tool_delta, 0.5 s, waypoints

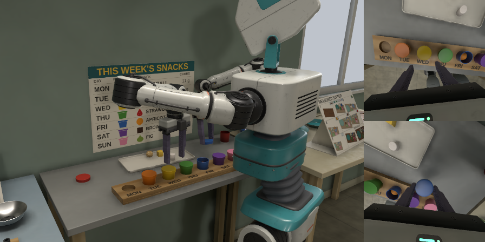R 130 534 1420, 11 99 -10, 66 0 75, 58. L -18 508 1153, 0 100 1, 66 0 75, 72. Base. Camera 633, 1 30 95, 100 -2 0

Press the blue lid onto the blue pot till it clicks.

R456392504501489500490 L506402496501500500500
